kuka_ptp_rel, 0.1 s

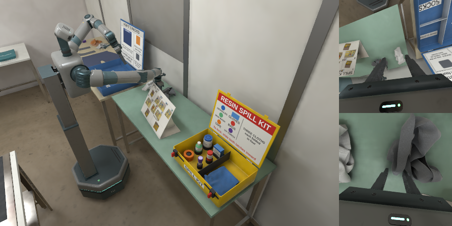R joints 76 8 -103 48 -91 69 39, 747 -88 876, 0 0 -100, 3 -100 0, 52. L joints 119 36 -105 129 -89 75 -98, 523 123 1228, 30 -5 -95, 17 98 0, 70. Torso joints 854. Base. Camera -166 -1659 2094, 43 65 -63, 82 -57 -4

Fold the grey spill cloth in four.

; hold
